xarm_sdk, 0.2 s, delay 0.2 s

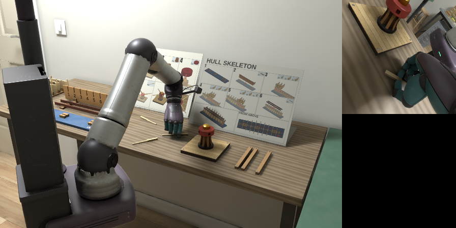R 443 249 796, 0 0 -100, -41 -91 0, 0, tips 17 35 107, 19 56 108, 6 44 74, -10 41 66, -21 39 60. Base. Camera -116 -873 1439, 39 83 -40, 90 -43 -1
arm.set_servo_cartesian([443.2, 248.6, 796.1, 180.0, 0.1, -24.2])
arm.set_gripper_position(0)
arm.move_thumb(17.2, 35.2, 106.9)
arm.move_index(18.6, 55.7, 107.9)
arm.move_middle(6.4, 43.6, 74.3)
arm.move_ring(-9.7, 40.5, 65.8)
arm.move_little(-20.7, 38.8, 59.7)
base.move(0.0, 0.0, 0.0)

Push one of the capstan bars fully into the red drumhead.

arm.set_servo_cartesian([444.0, 248.7, 799.9, 180.1, 0.2, -24.1])
arm.move_thumb(18.1, 38.6, 104.1)
arm.move_index(19.6, 52.6, 106.0)
arm.move_middle(6.4, 43.6, 71.3)
arm.move_ring(-9.7, 40.5, 62.8)
arm.move_little(-20.7, 38.8, 56.7)
base.move(0.2, -0.1, 0.0)
